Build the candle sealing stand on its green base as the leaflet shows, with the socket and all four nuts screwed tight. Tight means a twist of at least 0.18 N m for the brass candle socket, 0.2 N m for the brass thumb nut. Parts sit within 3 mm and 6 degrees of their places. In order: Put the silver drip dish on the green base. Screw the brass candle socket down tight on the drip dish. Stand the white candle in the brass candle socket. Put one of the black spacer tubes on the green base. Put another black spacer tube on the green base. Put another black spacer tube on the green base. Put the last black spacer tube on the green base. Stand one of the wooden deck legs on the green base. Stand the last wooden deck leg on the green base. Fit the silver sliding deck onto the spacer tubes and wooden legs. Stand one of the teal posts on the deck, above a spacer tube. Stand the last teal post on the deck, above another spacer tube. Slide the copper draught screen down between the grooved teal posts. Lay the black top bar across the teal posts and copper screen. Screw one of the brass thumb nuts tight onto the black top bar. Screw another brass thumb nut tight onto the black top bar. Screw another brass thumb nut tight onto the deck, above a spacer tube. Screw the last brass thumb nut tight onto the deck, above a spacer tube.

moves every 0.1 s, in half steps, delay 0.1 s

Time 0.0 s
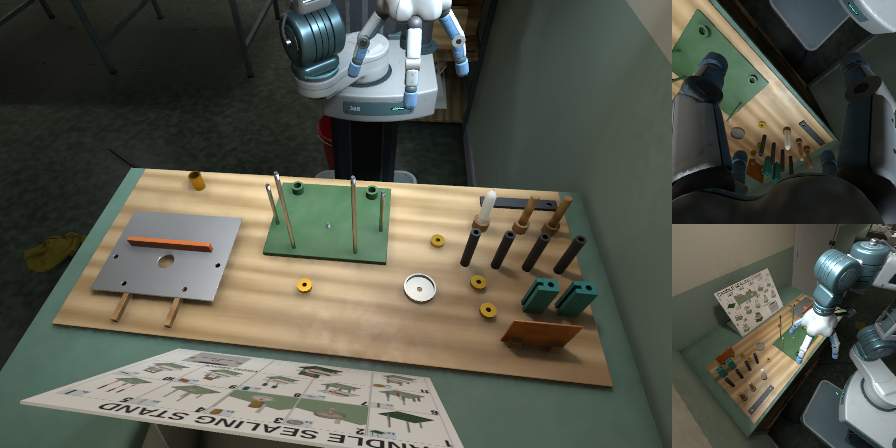C552 R525595409500600500600500493161t500407658i593500658m500593658r407500658e480539464

hold
B505500500
B518500500
B533500500
B544500500
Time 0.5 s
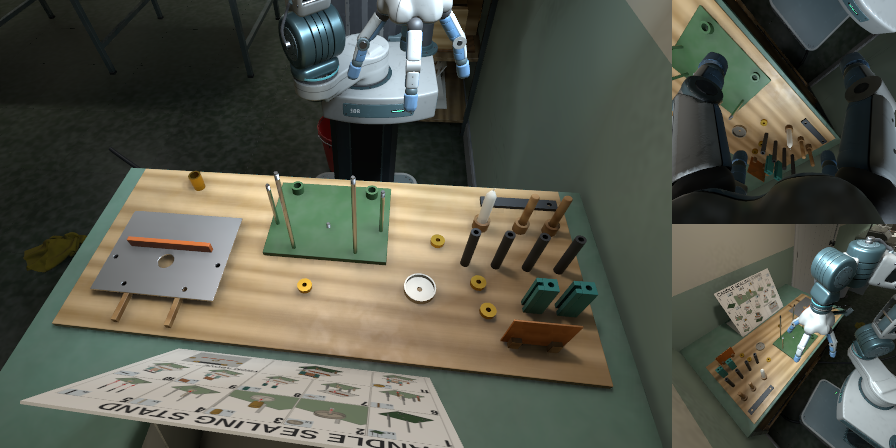C552 R525594404500600500600500493161t500407658i593500658m500593658r407500658e480539460

B549500500
B546500500
B536500499
B520500499
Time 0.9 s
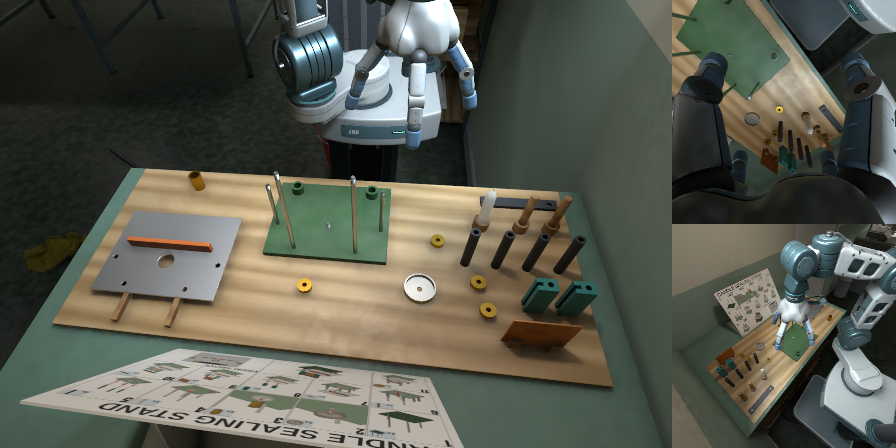C552 R523595383500600500600500493161t500407658i593500658m500593658r407500658e479539441

hold
hold
hold
hold
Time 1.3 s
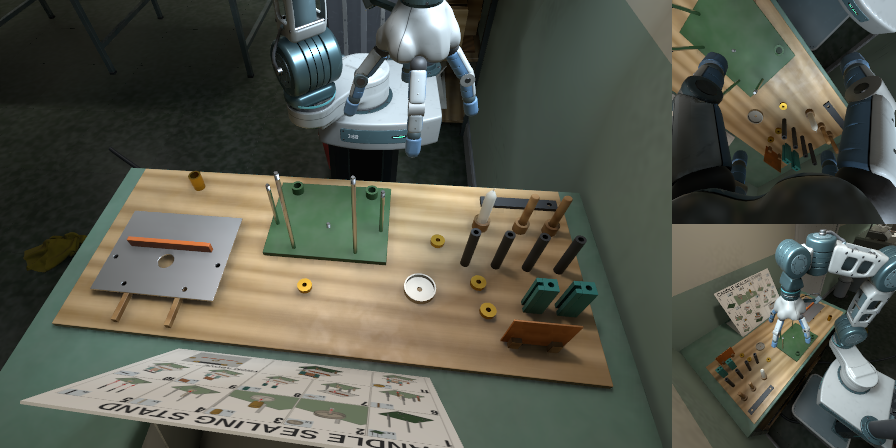C552 R523595381500600500600500493161t500407658i593500658m500593658r407500658e478539436

hold
hold
R502506487t500512500i488500500m500488500r512500500
R505514476e502504487
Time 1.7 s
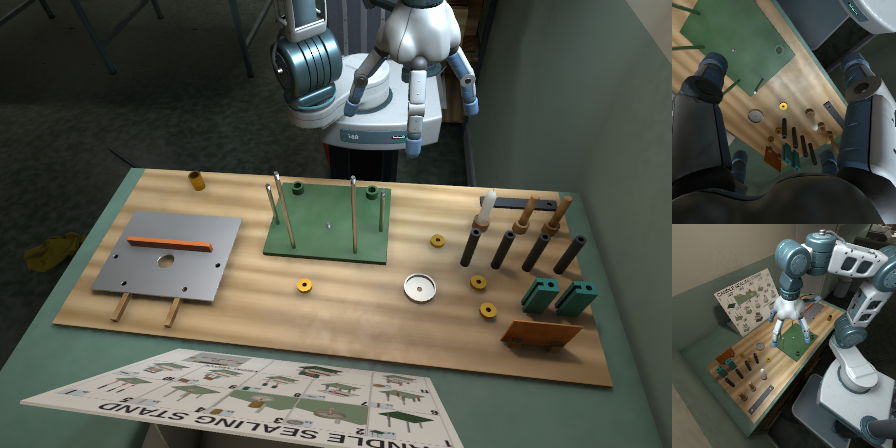C552 R523595380500600500600500493161t500410658i591500658m500591658r409500658e479539435

R507520469500502500500t500511499i489500499m500489499r511500499e508506485
R506520475t500510499i490500499m500490499r510500499e512506481
R508520468t500511500i489500500m500489500r511500500e513504479
R508522465t500513500i488500500m500488500r512500500e515506478
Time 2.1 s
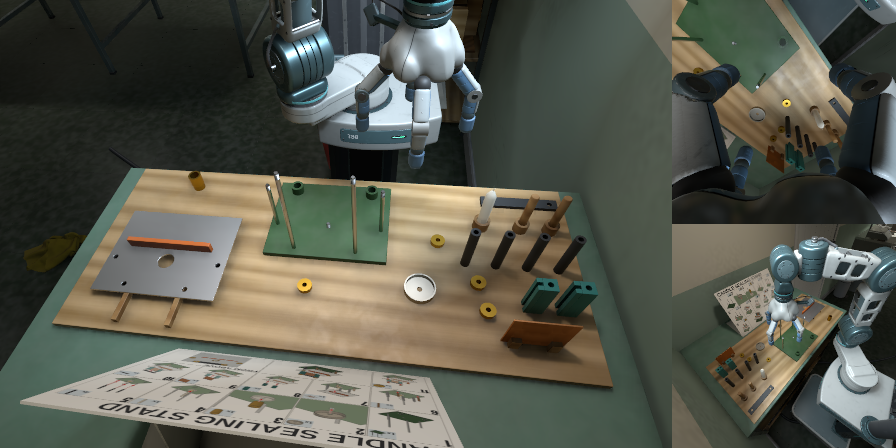C552 R524600373500600501600500492131t500426657i576500657m500576657r424500657e481540431

R505520468t500513500i488500500m500488500r512500500
R505520468499502501500t500512500i488500500m500488500r512500500
R505520468t500512500i488500500m500488500r512500500
R507522469499502499500t500512500i488500500m500488500r512500500
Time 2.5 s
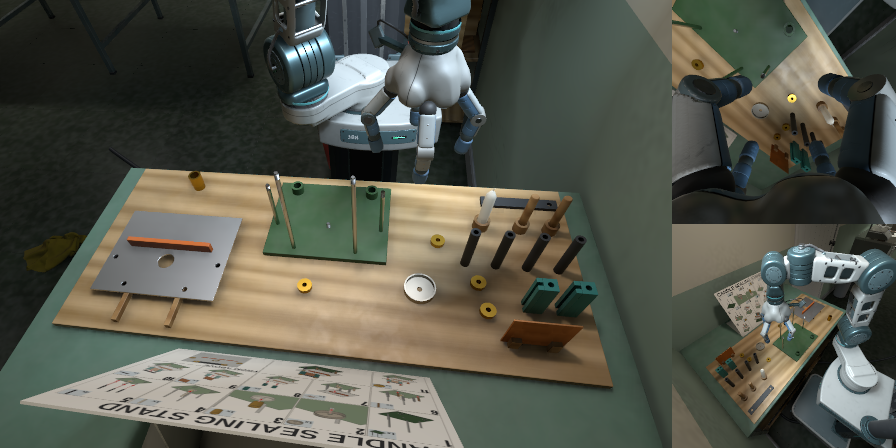C552 R525604367499600501600501491101t500441657i562500658m500562658r438500658e485541426

R505522468499502499500t500512500i488500500m500488500r512500500
R505522468t500510500i488500500m500488500r512500500
R505520468500502500500t500505500i490500500m500490500r510500500
R505520468t500503500i495500500m500495500r505500500
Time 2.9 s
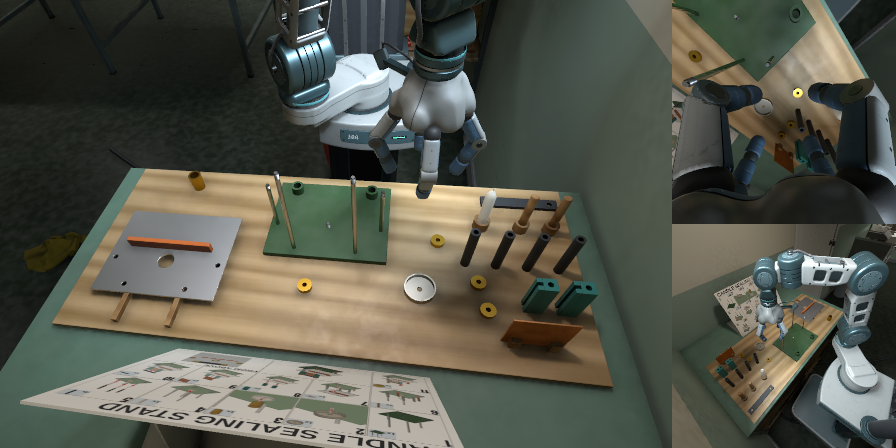C552 R527609360500600501600500490075t500454657i548500658m500548658r452500658e487543420

R502520468t500502499i497500499m500497499r503500499
R504522469t500508499i490500498m500490498r510500498
R504522466497502500500t500502499i496500499m500496499r504500499
R504522466t500498501i501500501m500501501r499500501
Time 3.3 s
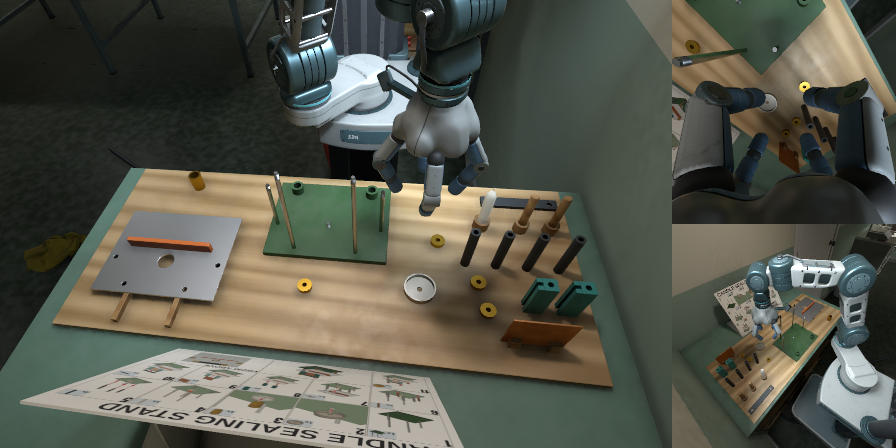C552 R527613353500600500599500489063t500459657i541500656m500541656r459500656e490545415

R502520468500502500500t500496501i504500501m500504501r496500501
R501520469
R500522467
R501524469
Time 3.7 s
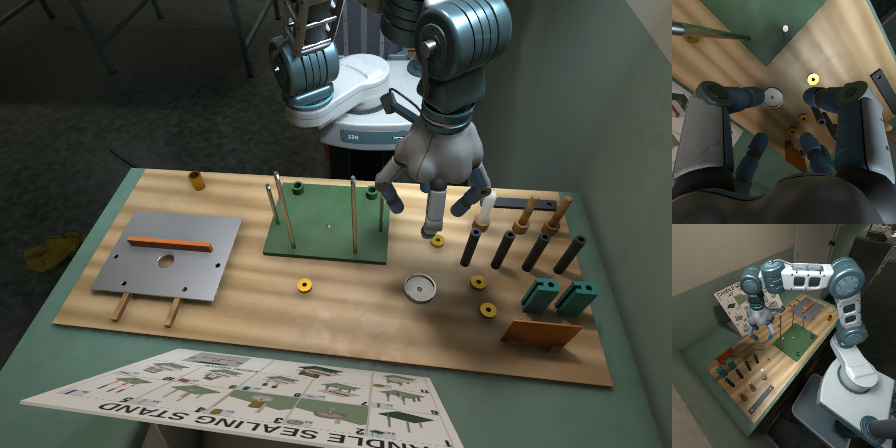C552 R528617346500600501599500488070t500456658i544500657m500544657r456500657e493547409

R501526472
R498528474500502500500
R499530476
R501532480
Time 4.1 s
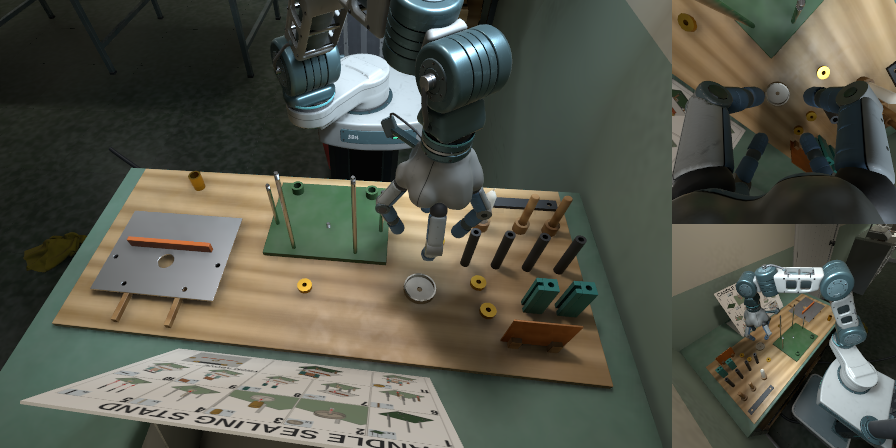C552 R528623341500600501599500488070t500456658i544500657m500544657r456500657e495550404

R501534483
R500536486497502500500
R499538487
R499536490
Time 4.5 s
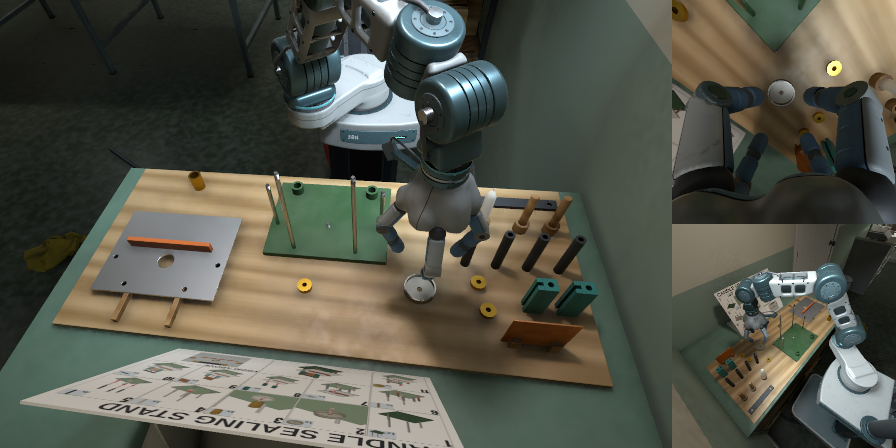C552 R528630338500600500599500487070t500456658i544500657m500544657r456500657e496552401

R500536492
R500538494
R500540497
R500540500
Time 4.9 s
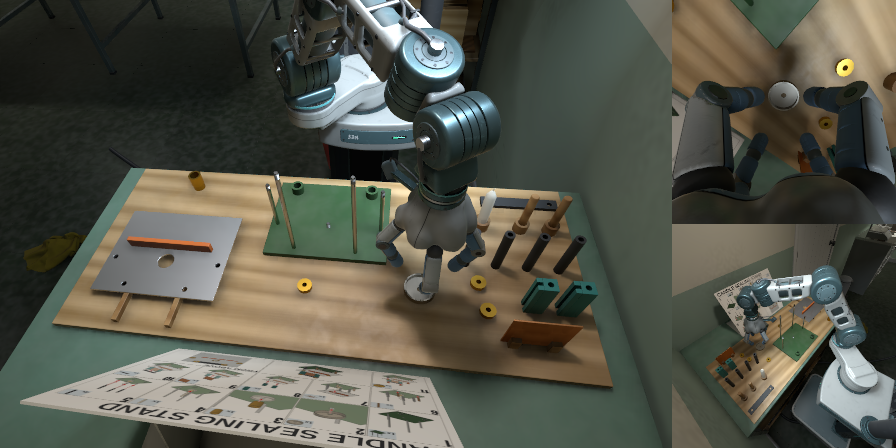C552 R528638336500600500599500487070t500456658i544500657m500544657r456500657e497554399

R500536500
R500532500
R500522500
hold
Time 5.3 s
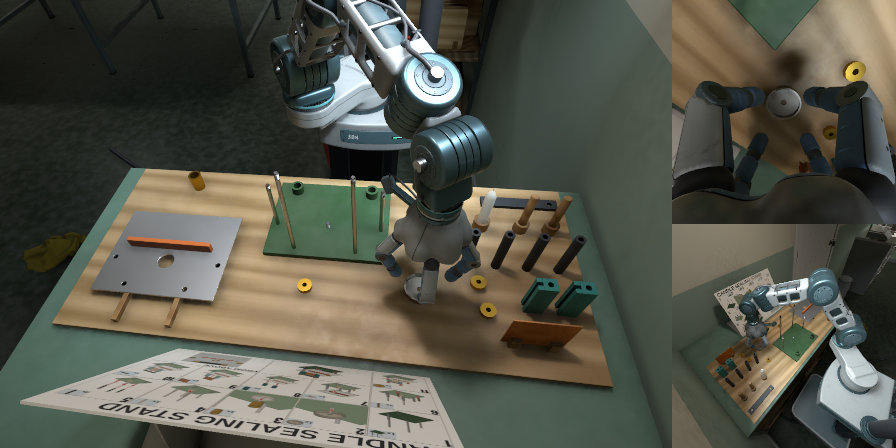C552 R528645336500600500599500487070t500456658i544500657m500544657r456500657e497556397

hold
hold
hold
R499522499
R497544500e500520492
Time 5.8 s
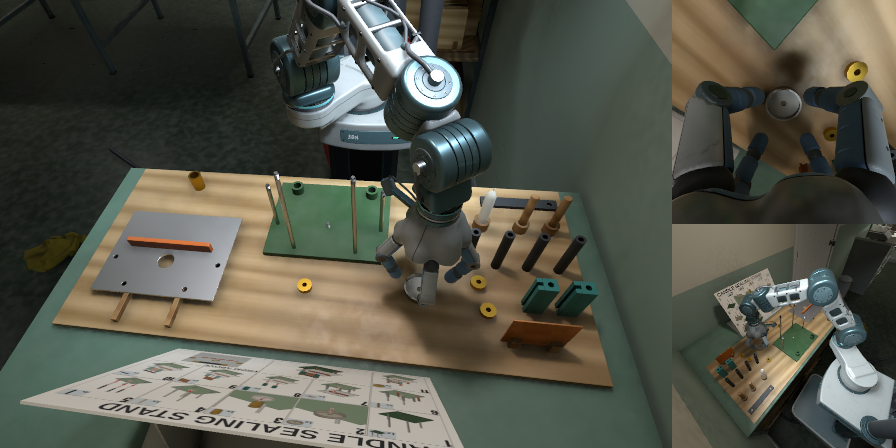C552 R528646336500600500599500487070t500456658i544500657m500544657r456500657e497556397

R497550500
R500540500
R501524499
R500510500
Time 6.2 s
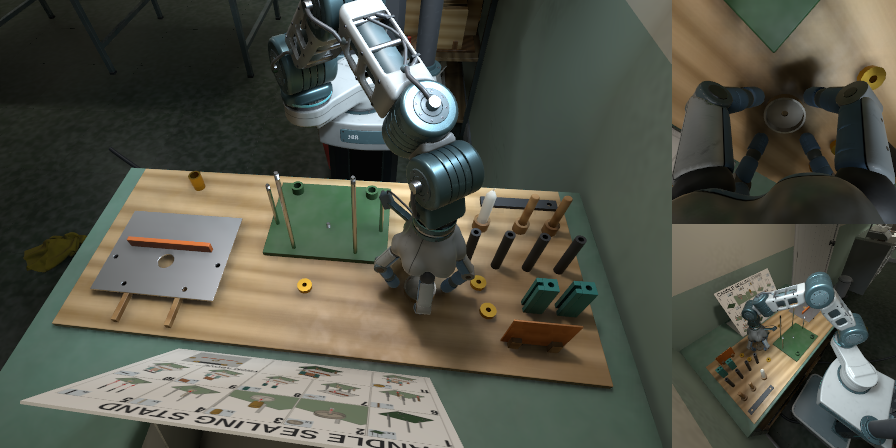C552 R527654336500600500599500487070t500456658i544500657m500544657r456500657e498560395

R499500501500500500500
hold
hold
Rt500505500i495500500m500495500r505500500
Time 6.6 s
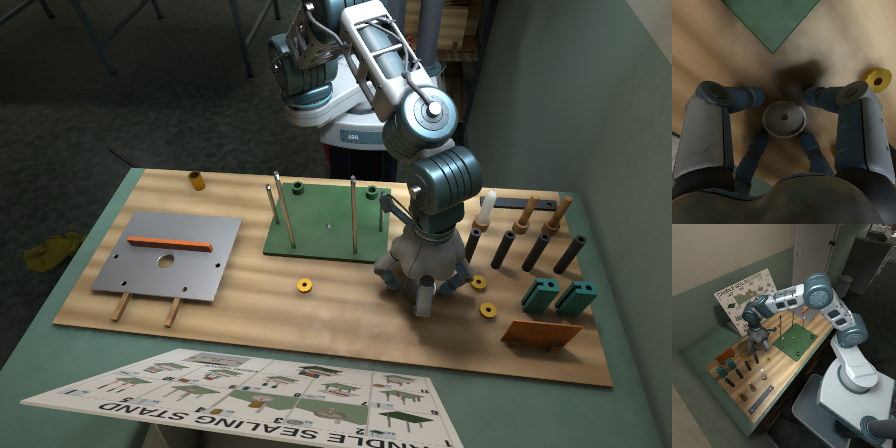C552 R527656336500600500599500487070t500456658i544500657m500544657r456500657e498560395

hold
Rt500505500i495500500m500495500r505500500
Rt500505500i495500500m500495500r505500500
Rt500505500i495500500m500495500r505500500
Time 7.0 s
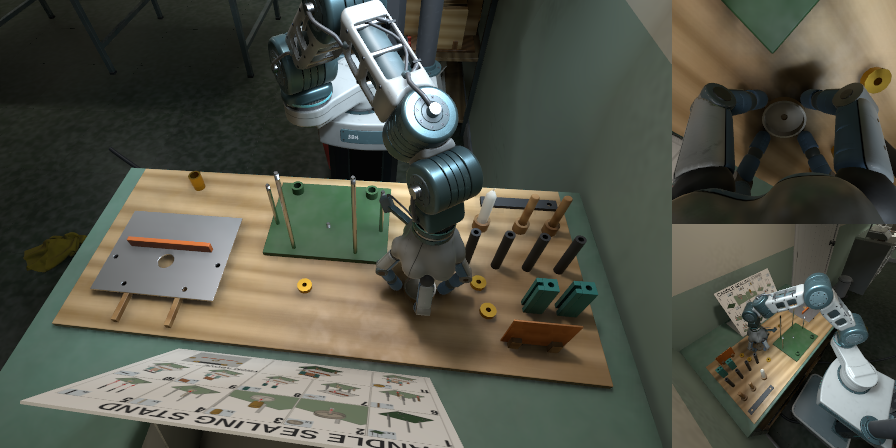C552 R527656336500600500599500487058t500462658i539500657m500539657r461500657e498560395

Rt500505500i495500500m500495500r505500500
Rt500505500i495500500m500495500r505500500
Rt500501500i499500500m500499500r501500500
Rt500505498i493500498m500492498r507500498
Rt500509496i486500495m500485495r514500495
Rt500513495i481500492m500480492r520500492
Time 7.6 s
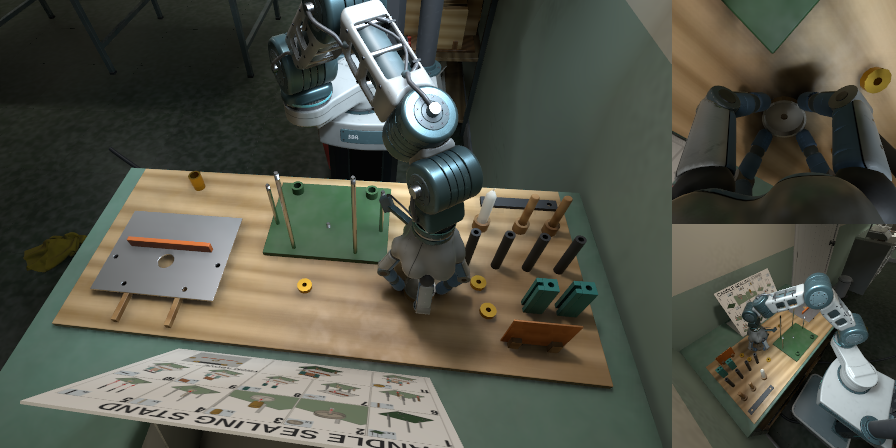C552 R527656336500600500599500487051t500466657i535500658m500536658r465500658e498560395

Ri482500493r519500493
Rr518500493
hold
hold
R500474500
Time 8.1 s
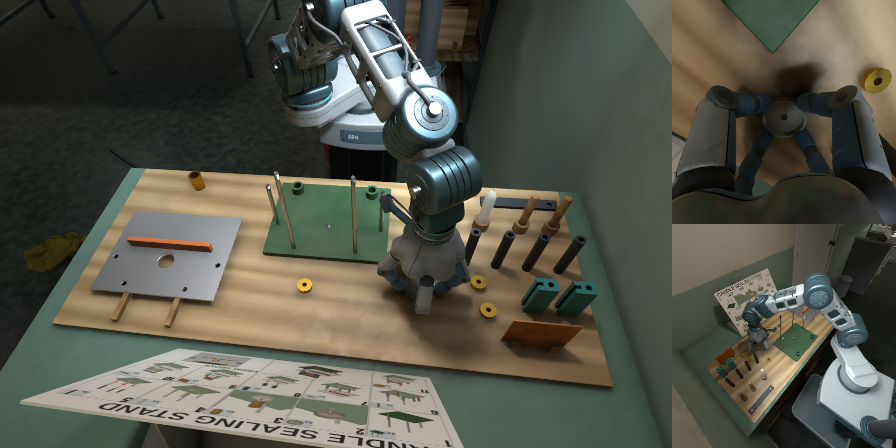C552 R527656336500600500599500487049t500466657i534500657m500535657r466500657e498560395

R500444500
R500414500
R500398500
R501390499
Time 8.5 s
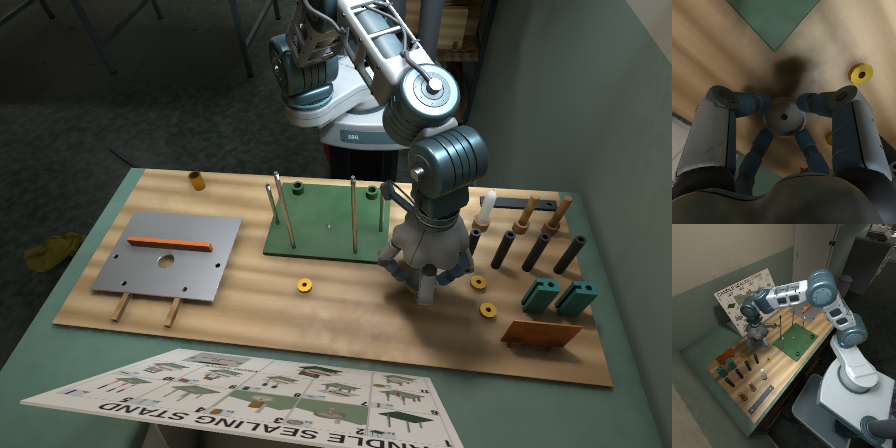C552 R527646336500600500599500487049t500466657i534500657m500535657r466500657e497556397

R501388499
R500388500
R497390503
R487392510
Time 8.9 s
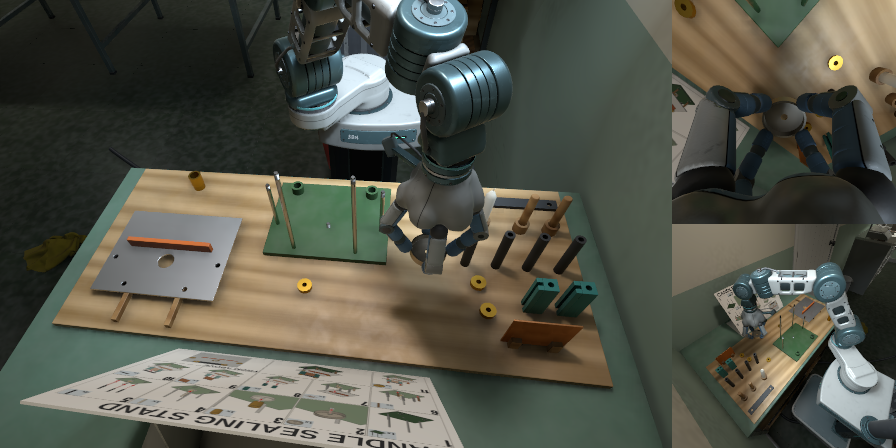C552 R527622336500600499599500487049t500466657i534500657m500535657r466500657e496551401

R475398520e484490515
R455416540e465488533
R435438556e452480554
R420460567e446474571
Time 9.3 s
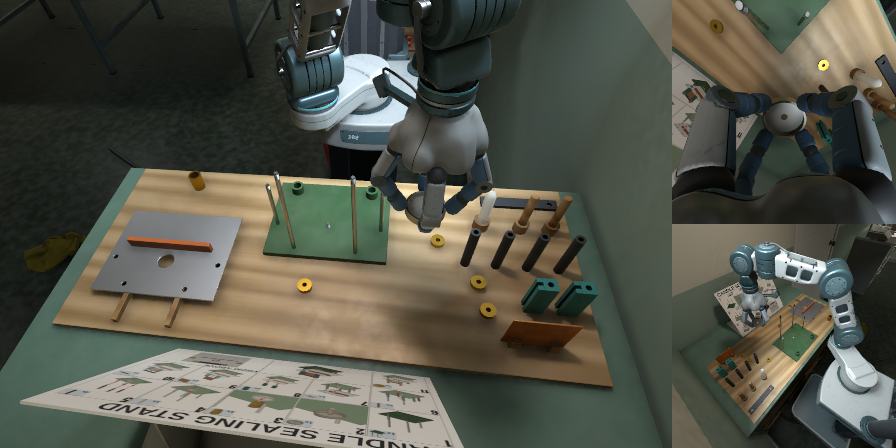C552 R521600342500600499599500487049t500466657i534500657m500535657r466500657e489546409

R417478572
R416486574
R416488574
R417498572
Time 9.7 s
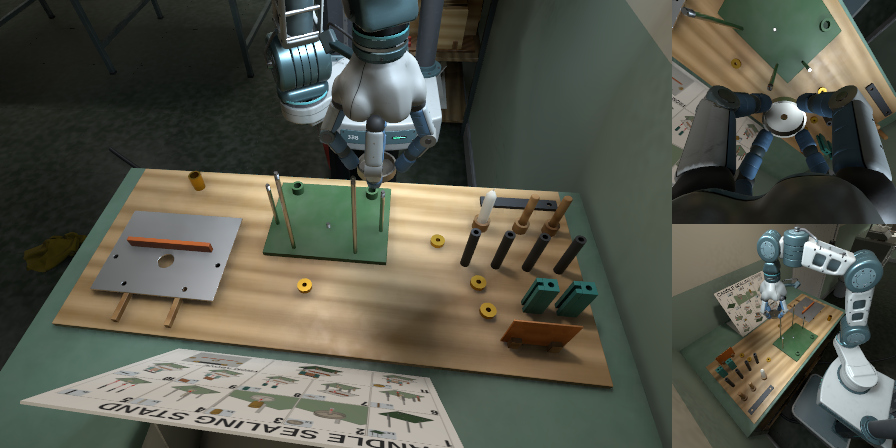C552 R506596355500600499599500487049t500466657i534500657m500535657r466500657e480542422

R422516568
R435548556
R452578540
R475600520
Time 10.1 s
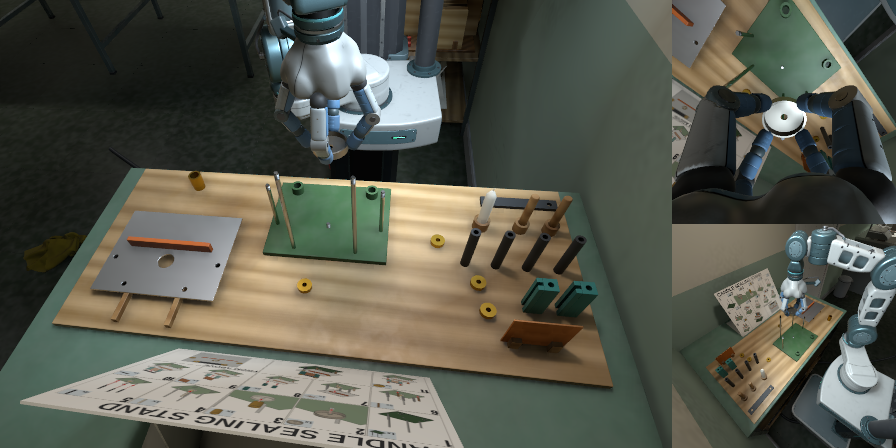C552 R490600369500600499599500487049t500466657i534500657m500535657r466500657e472540438

R491608508
R499610501
R500610500
R500608500
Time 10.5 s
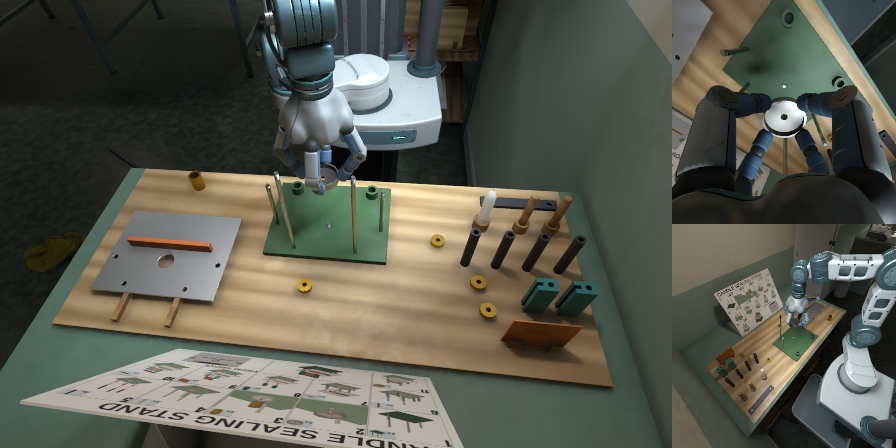C552 R486624371500600500599500487049t500466657i534500657m500535657r466500657e471540438

R500602500
R501580501
R500556500
R501528499
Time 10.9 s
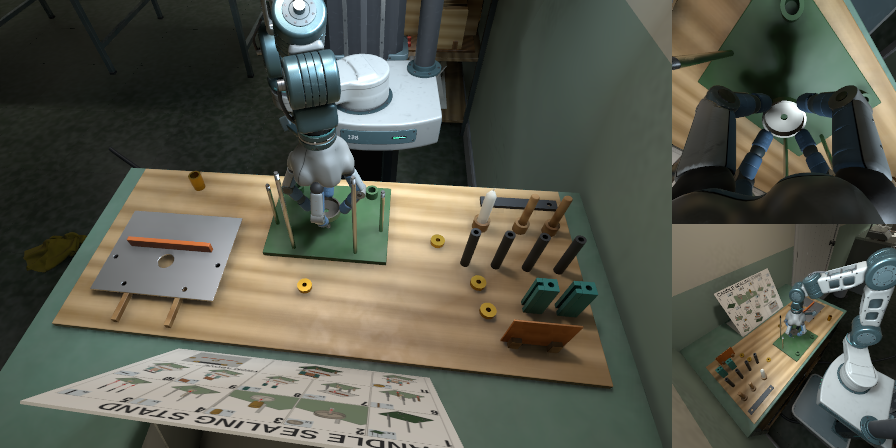C552 R486644372500600501599500487049t500466657i534500657m500535657r466500657e472542432

hold
hold
hold
hold
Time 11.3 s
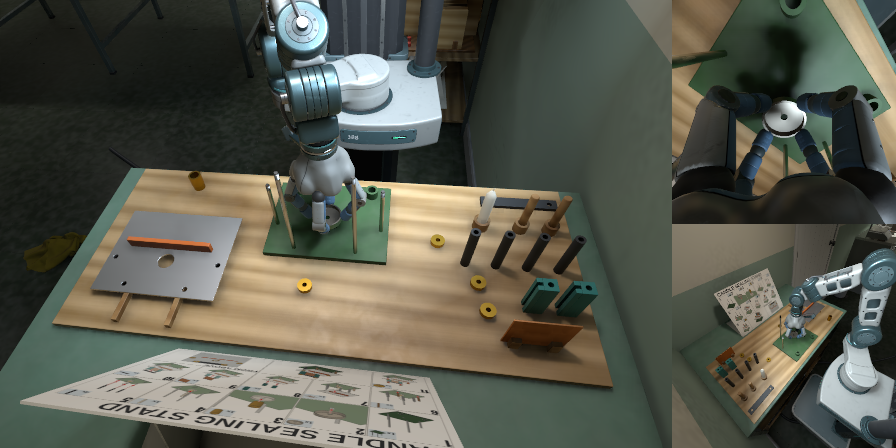C552 R486646371500600500599500487049t500466657i534500657m500535657r466500657e473543431

R500502500
R500506500
R500510500
R500510500
R499510501
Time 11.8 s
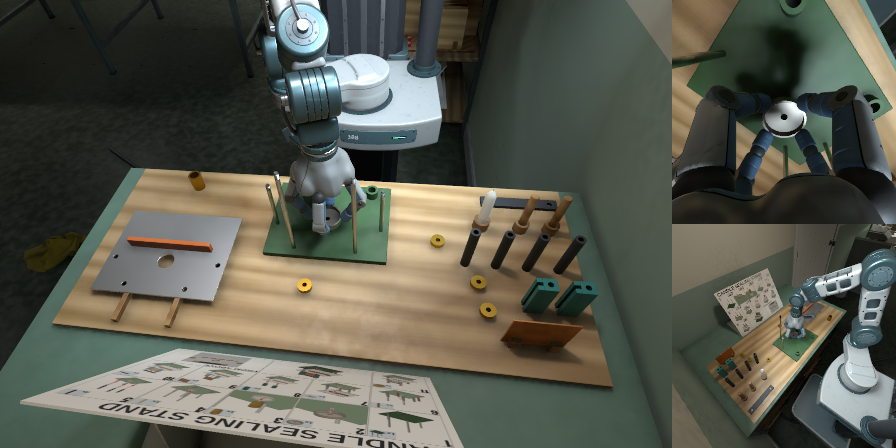C552 R486647371500600500599500487049t500466657i534500657m500535657r466500657e473543430

R500510500
R500510500
R500510500
R500510500
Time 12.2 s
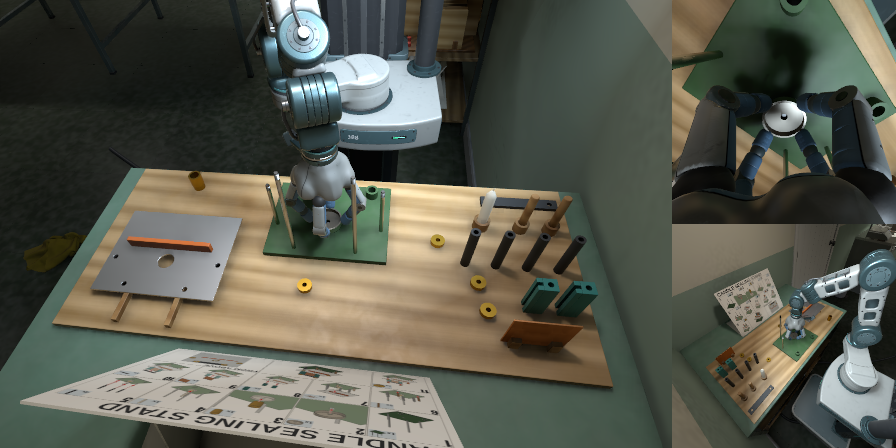C552 R486649371500600500599500487049t500466657i534500657m500535657r466500657e473543429

R500512500
R500512500
R500510500
R500506500
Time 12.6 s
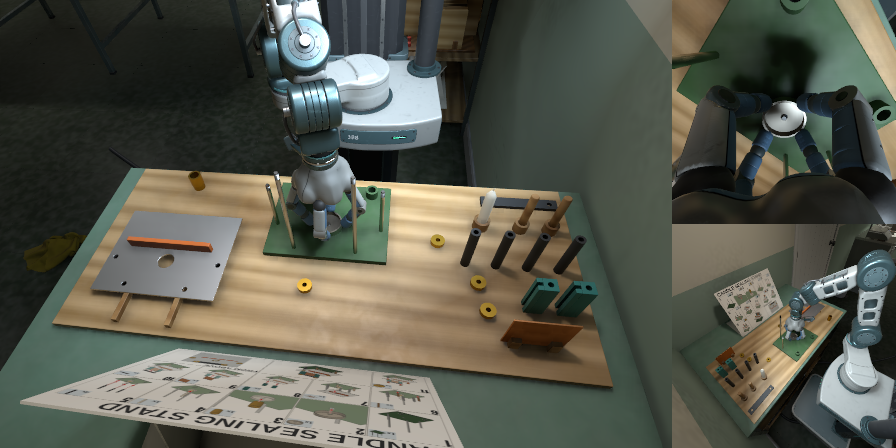C552 R486652371500600500599500487049t500466657i534500657m500535657r466500657e473544428

R500504500
Rt500511496m499481492
hold
hold
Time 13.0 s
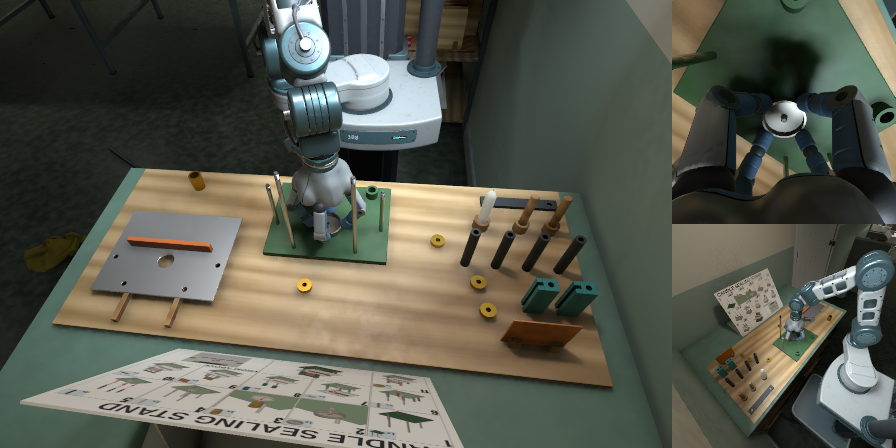C552 R486653371500600500599500487050t500466657i534500657m500535657r465500657e473544427

Rt500505498i491500497m500490497r509500497
Rt500501500i499500500m500500501r499500500
Rt500498500i502500500m500502500r498500500
Rt500496500i504500500m500504500r496500500
Rt500491500i509500500m500508499r492500500
Rt500491500i509500500m500508500r492500500
Rt500494500i506500500r495500500
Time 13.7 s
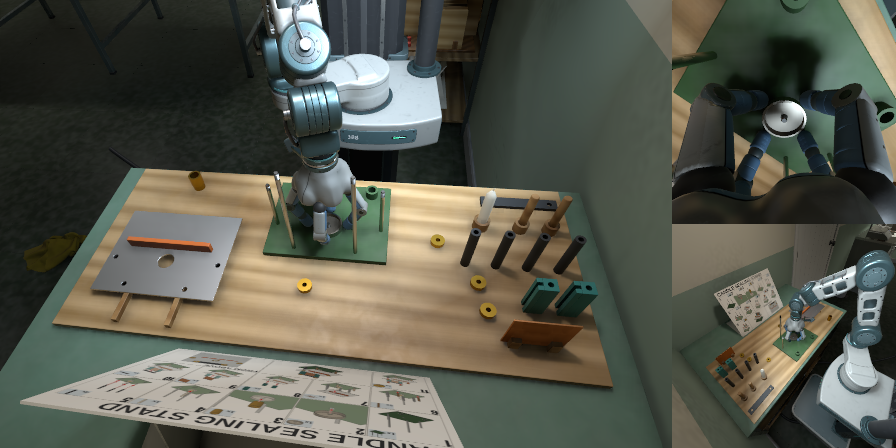C552 R486653371500600500599500487063t500459657i541500657m500541657r459500657e473544428

Rm500502500r498500500
hold
hold
R500474500
R500444500
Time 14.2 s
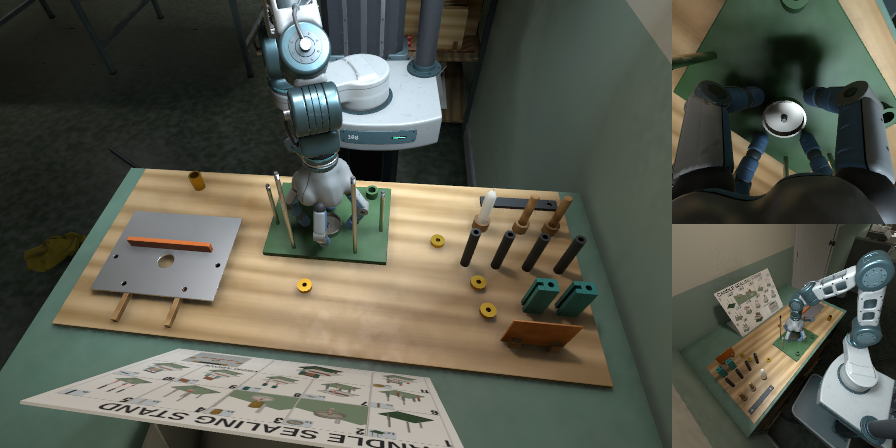C552 R486651371500600500599500487070t500455657i545500657m500544657r456500657e473544428

R498416504
R495402510
R482404528501496499500
R469418551501494499500
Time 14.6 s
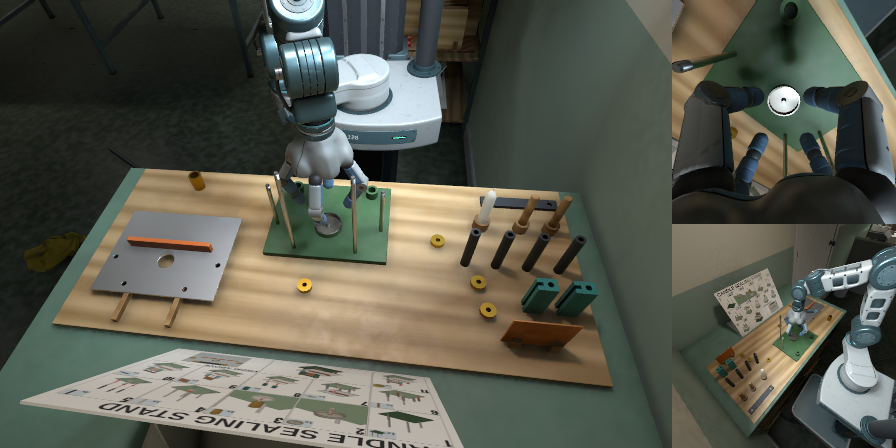C552 R485632374500600500599500488070t500455657i545500657m500544657r456500657e470540440

R452450575501492501500
R442482587501492501500
R428504584503490500500
R417510572503490500500
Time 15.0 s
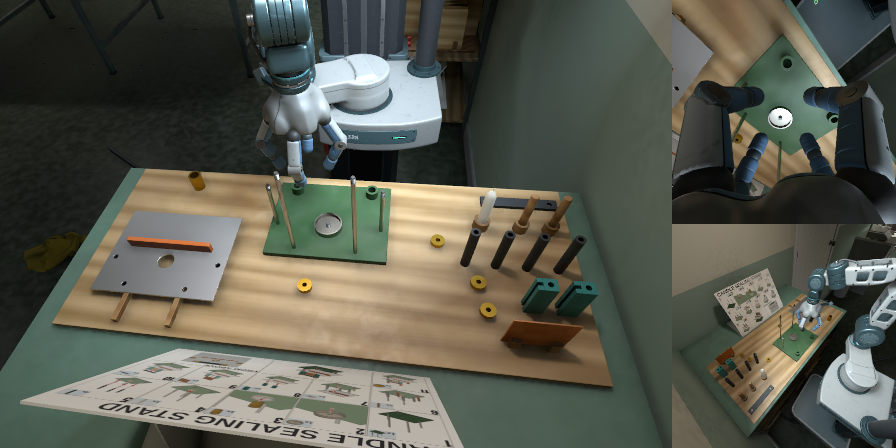C552 R473626390500600499600500494070t500455657i545500657m500544657r456500657e466539459

R405512557503490500500
R398512544500490500500
R393512529500490500500
R390510521501492501500
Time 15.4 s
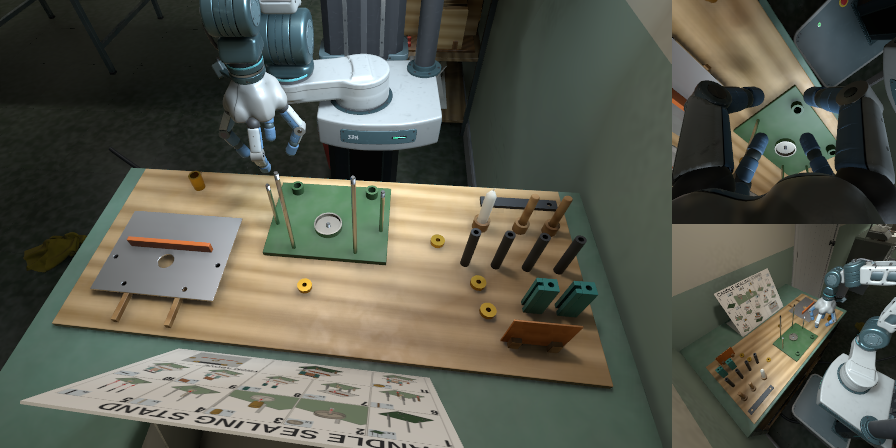C552 R455628399501600500600499500070t500455657i545500657m500544657r456500657e466539466

R389510514501492501500e479500484
R388510509500492503500
R388512509500490503500
R391514507500490503500
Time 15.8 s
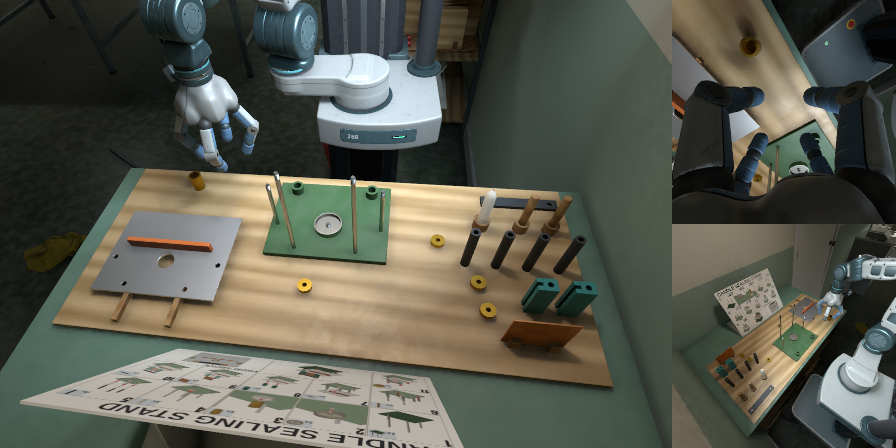C552 R429631403501600500600499508070t500455657i545500657m500544657r456500657e460540462

R397520507499492501500
R409528509499494501500
R443538504
R479542498500498503500
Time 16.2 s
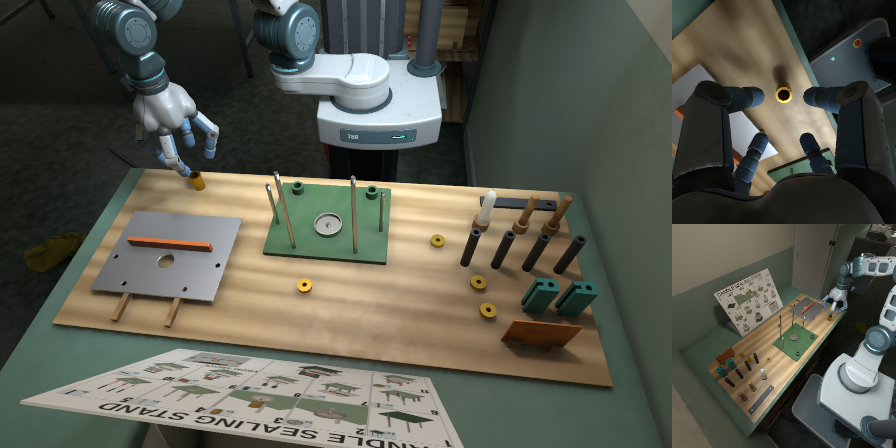C552 R412635404501600500599499512070t500455657i545500657m500544657r456500657e454542457

R497528497
hold
hold
hold
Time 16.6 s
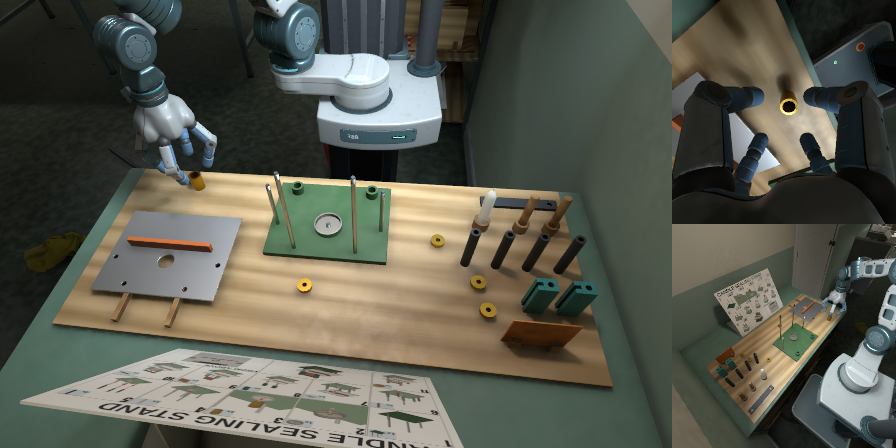C552 R411640404500600500599500513070t500455657i545500657m500544657r456500657e451543455

hold
R503514503t500505500i494500500m500494500r506500500
R504528507t500511500i488500500m500488500r512500500
R505540509t500511500i488500500m500488500r512500500
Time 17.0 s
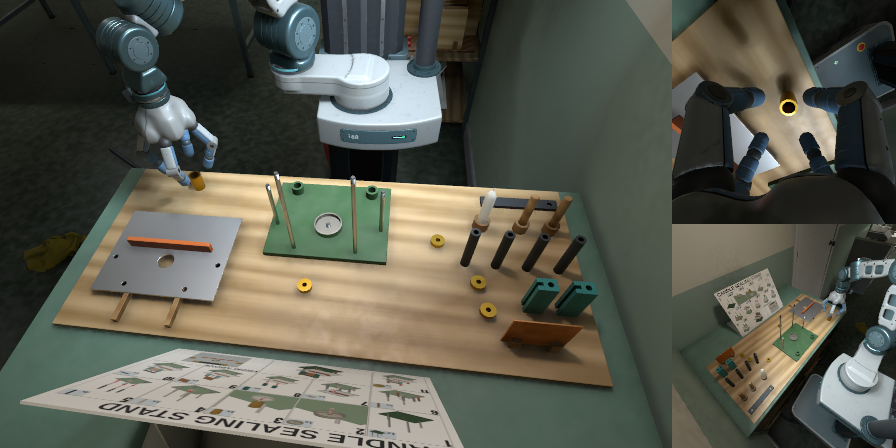C552 R411643405500600500599500513061t500460657i540500657m500539657r461500657e451543454

R504544507t500501500i499500500m500499500r501500500
R503538503t500504499i493500498m500493498r507500498
R501528501t500504500i496500500m500497500r503500500
R500514500t500504499i494500498m500493498r507500498
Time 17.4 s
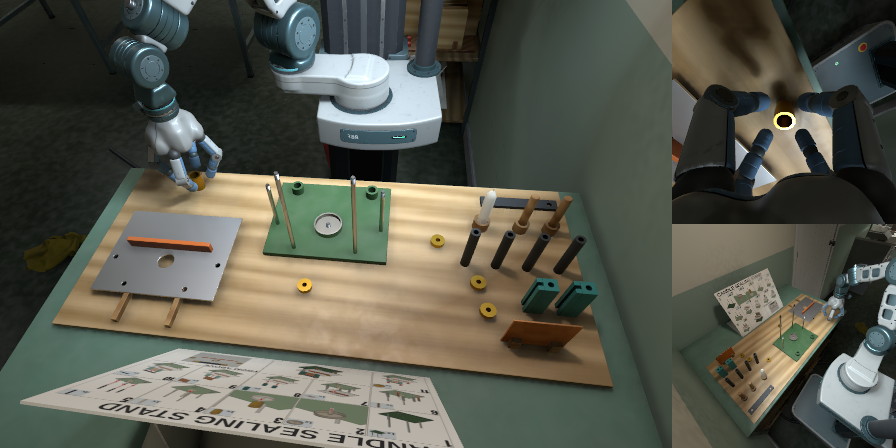C552 R412650406500600500599500513049t500466657i533500657m500533657r467500657e449544452

Rt500507498i489500496m500489496r511500496
R500500500t500501500i499500500m500498500r502500500
Rt500504499i494500498m500494498r506500498
Rt500498501i503500502m500503502r497500502
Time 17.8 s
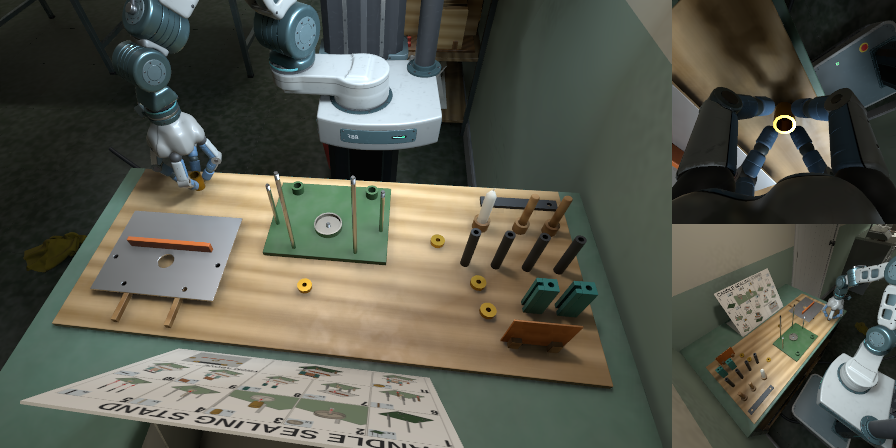C552 R412651406500600500599500513034t500472656i525500655m500525655r475500655e449545452

Rt500501501i501500502m500501502r499500502
Rt500501502i501500503m500501503r499500503
Rt500503501i499500502m500498502r502500502
Rt500504501i497500501m500496501r504500501
Rt500505500i495500500m500495500r505500500
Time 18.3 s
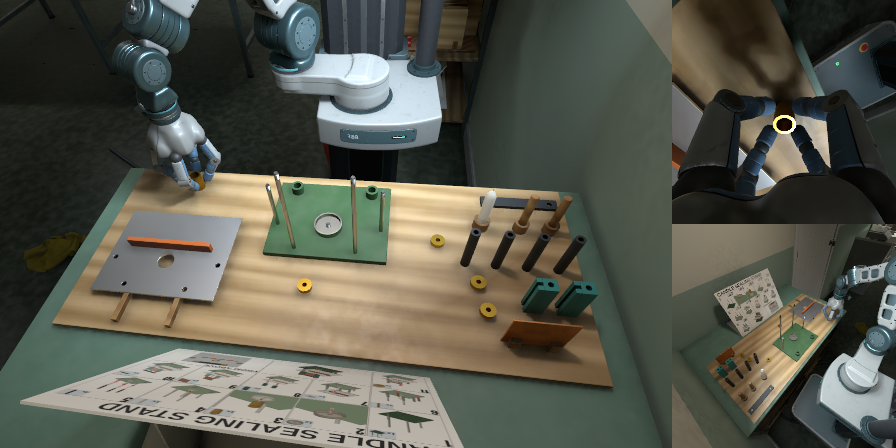C552 R412651406500600500599500513034t500473658i526500658m500525658r475500658e449545452

Rt500505500i494500500m500494500r506500500
Rt500506500i494500500m500494500r506500500
Rt500505500i499500500m500499500r501500500
Rt500503498i494500497m500493497r507500497
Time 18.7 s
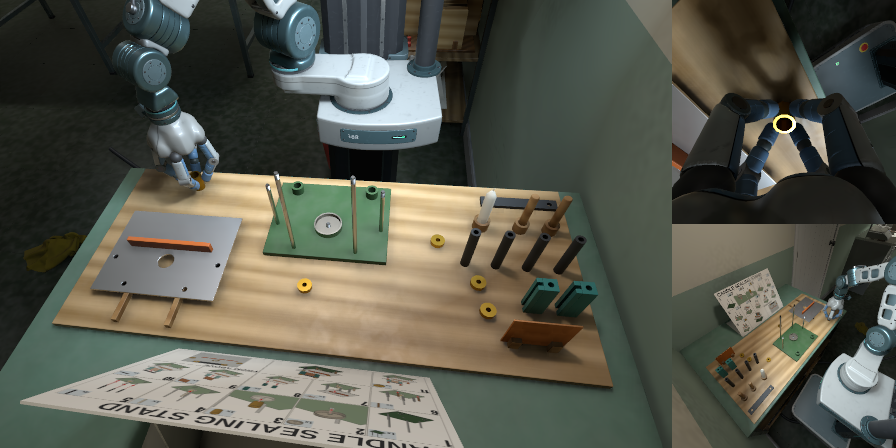C552 R412651406500600500599500513025t500478658i522500659m500522659r478500659e449545452

Rt500508495i485500492m500484492r516500492
Rt500513492i477500488m500475487r524500487
Rt500514492i476500487m500475486r524500486
Rt500513493
R500500500t500513494r523500487
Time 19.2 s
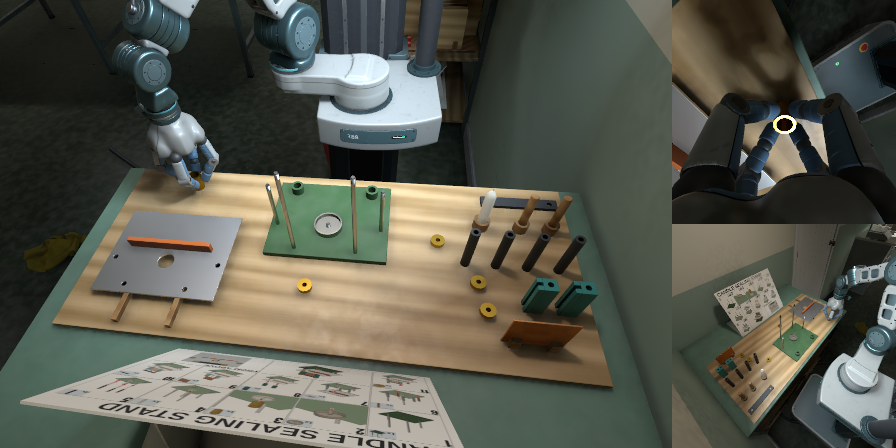C552 R412651406500600500599500513022t500480656i521500657m500521658r480500657e449545452

hold
hold
R504476499
R516452499
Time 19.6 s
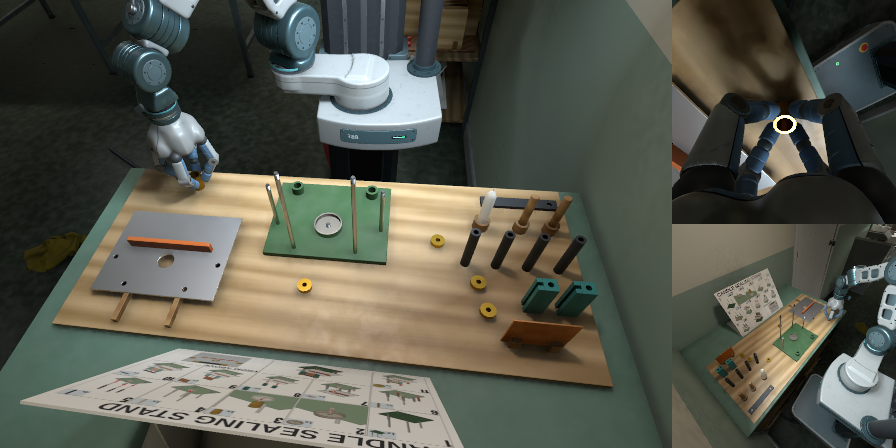C552 R412651406500600500599500513022t500480656i521500657m500521658r480500657e449544452

R550450494
R584464490
R605474486
R611480486
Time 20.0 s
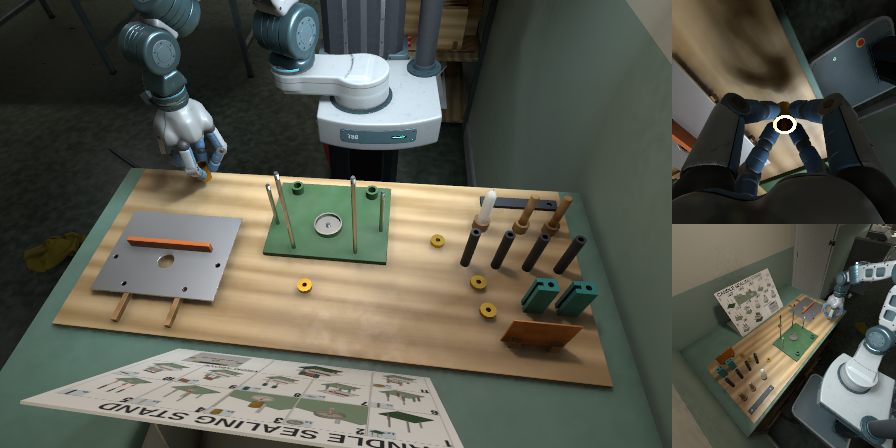C552 R421643405500600500599500513022t500480656i521500657m500521658r480500657e456541457

R611484486
R609484485
R609484482
R608482478
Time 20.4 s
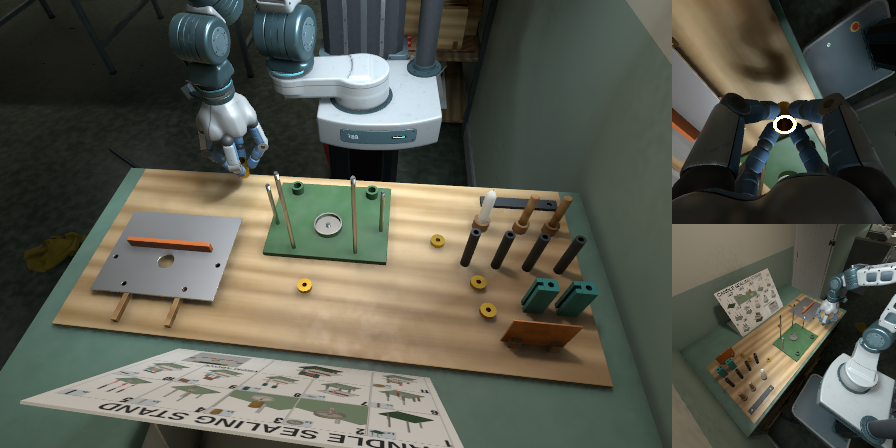C552 R447639401499600500599501513022t500480656i521500657m500521658r480500657e464539463

R607482468
R602482456
R595482443
R587482432
